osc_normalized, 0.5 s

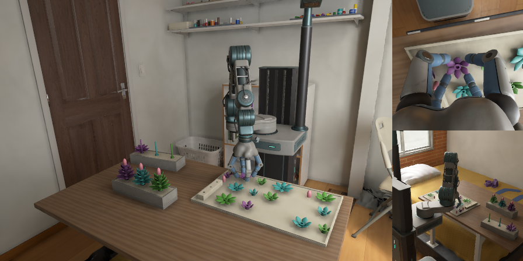R 417 62 38, -1 0 -100, 80 60 0, 51, tips 0 -35 158, 35 0 157, 0 35 157, -36 0 157. Base. Camera 1450 539 601, -78 -55 -30, -57 82 -4

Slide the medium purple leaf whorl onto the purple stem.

[0.034, -0.349, 0.355, 0.002, -0.005, 0.090, 0.40, 0.000, 0.000, 0.000, 0.000, 0.000, 0.000, 0.000, 0.000, 0.000, 0.000, 0.000, 0.000, 0.000, 0.000, 0.000]
